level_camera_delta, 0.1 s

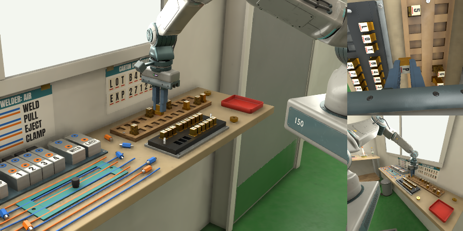R -28 488 1281, -1 100 0, -81 -1 59, 15. Base. Camera 1329, 1 37 93, 100 -3 0

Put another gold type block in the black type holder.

R543501454500500499485 B500500500
